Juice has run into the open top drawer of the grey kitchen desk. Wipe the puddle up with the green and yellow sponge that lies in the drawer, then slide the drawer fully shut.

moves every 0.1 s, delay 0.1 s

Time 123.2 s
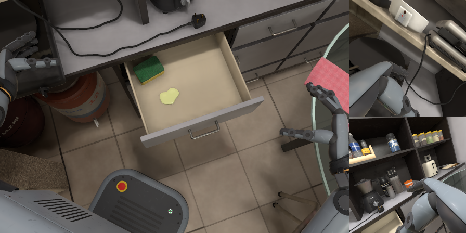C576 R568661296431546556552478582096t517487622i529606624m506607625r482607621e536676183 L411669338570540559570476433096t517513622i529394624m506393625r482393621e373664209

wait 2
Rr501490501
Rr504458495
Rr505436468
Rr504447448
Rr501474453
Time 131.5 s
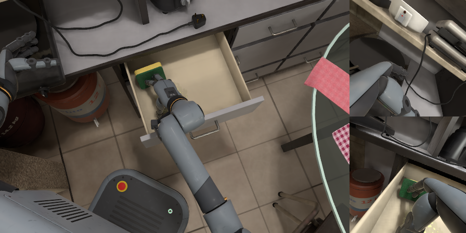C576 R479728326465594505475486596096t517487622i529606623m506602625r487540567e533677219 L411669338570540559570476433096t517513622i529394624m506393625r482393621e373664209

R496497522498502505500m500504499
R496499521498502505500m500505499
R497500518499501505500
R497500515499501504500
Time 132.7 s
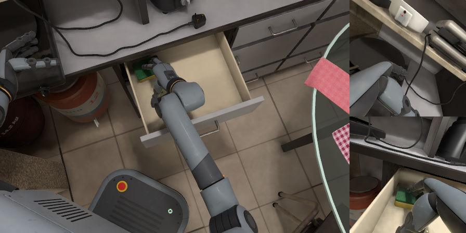C576 R476728338460591503478487597096t517487622i529606623m506607624r487540567e529675230 L411669338570540559570476433096t517513622i529394624m506393625r482393621e373664209

R499507500502499490500
R499507500502499491500
R500507500501498493500
R501506496500499496500m500500501
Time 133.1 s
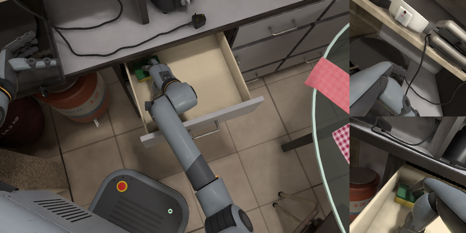C576 R476731339472596506474486596096t517487622i529606623m506607624r487540567e527675230 L411669338570540559570476433096t517513622i529394624m506393625r482393621e373664209

R502505491499500498500
R504504487m500499501
R505504485
R505504484i500498501m500495501
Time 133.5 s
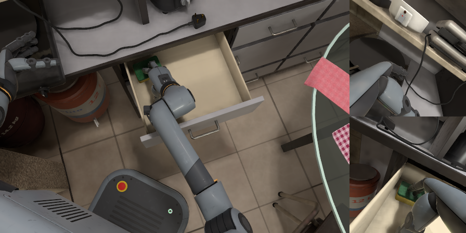C576 R477731335475597507473486595096t517487622i529608623m506611624r487540567e529677226 L411669338570540559570476433096t517513622i529394624m506393625r482393621e373664209

R505504482m500493501
R505504482i500497501m500492502
R505504483m500491502
R504504486m500492502
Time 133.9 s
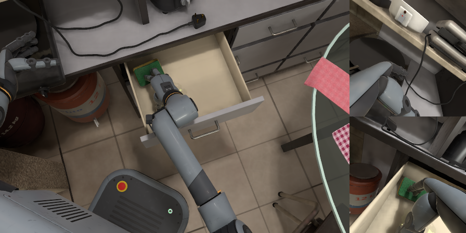C576 R479731329475596507473486595096t517487622i529606623m506609624r487540567e531678219 L411669338570540559570476433096t517513622i529394624m506393625r482393621e372664209

R503504489m500494501
R501503493
Rm500499500
Rm500501500
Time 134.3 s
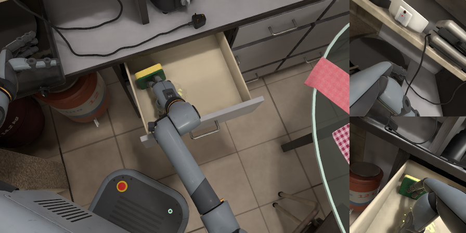C576 R480732325475597506473487595096t517487622i529605624m506602625r487540567e532678216 L411669338570540559570476433096t517513622i529394624m506393625r482393621e372664209

Rm500503499
Rm500504499
Ri500501500m500504499
R500500500
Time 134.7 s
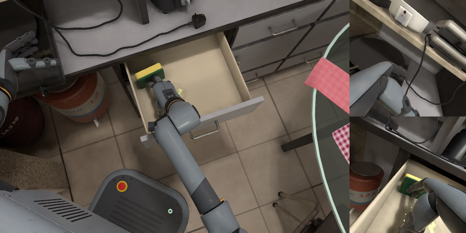C576 R480732325475597505473488595096t517487622i529605624m506605625r487540567e532678217 L411669338570540559570476433096t517513622i529394624m506393625r482393621e373664209

hold
hold
hold
hold
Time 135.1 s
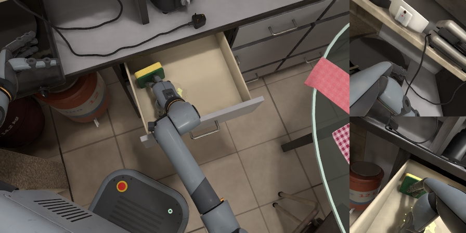C576 R480732325475597505473488595096t517487622i529606623m506607624r487540567e532678217 L411669338570540559570476433096t517513622i529394624m506393625r482393621e373664209

hold
hold
R511499504499500502500
R523498508498500503500
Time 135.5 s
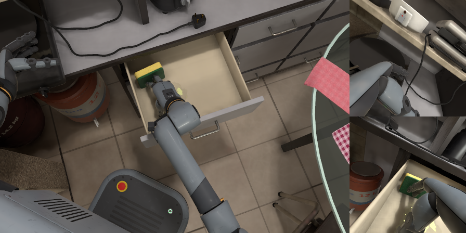C576 R480732325474597505473488595096t517487622i529606623m506607624r487540567e533678217 L411669338570540559570476433096t517513622i529394624m506393625r482393621e373664209

R530497511497500504500
R533497513497500505500
R533497516497501506500
R529499518498503507500
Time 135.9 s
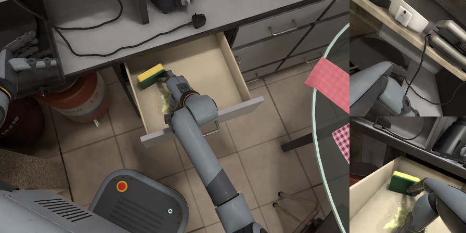C576 R493731330468595501474490596096t517487622i529606623m506607624r487540567e542672223 L411669338570540559570476433096t517513622i529394624m506393625r482393621e373664209

R518500522498503506500
R507501526498502505500
R497502530499501505500
R492502530499501505500
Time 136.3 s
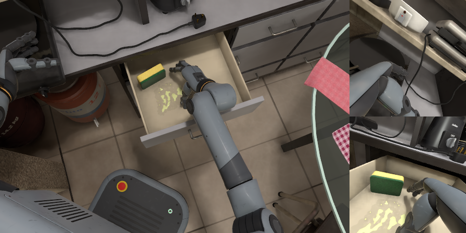C576 R499731340460591499478491597096t517487622i529606623m506607624r487540567e540668234 L411669338570540559570476433096t517513622i529394624m506393625r482393621e373664209

R485502521499500504500
R479501509
R474500498502498500500
R470499493503496499500
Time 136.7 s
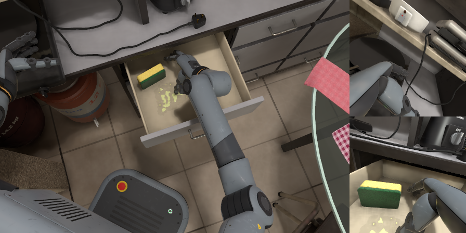C576 R491732347455589498478491597096t517487622i529606623m506607624r487540567e535667241 L411669338570540559570476433096t517513622i529394624m506393625r482393621e373664209

R473499491504496498500
R477499492504496499500
R487500495
R495500498501499500500
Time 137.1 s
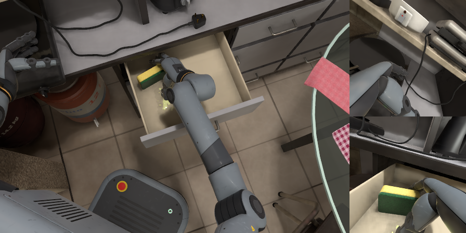C576 R480731344457590500472486595096t517487622i529606623m506607624r487540567e533670238 L411669338570540559570476433096t517513622i529394624m506393625r482393621e373664209

hold
hold
R501500500
hold
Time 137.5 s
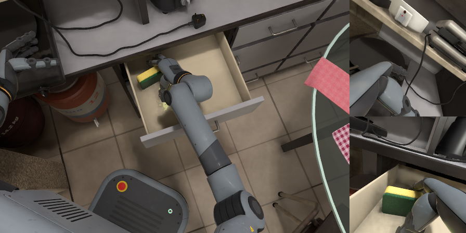C576 R480731344457590501471486595096t517487622i529606623m506607624r487540567e533670238 L411669338570540559570476433096t517513622i529394624m506393625r482393621e373664209

hold
hold
hold
hold
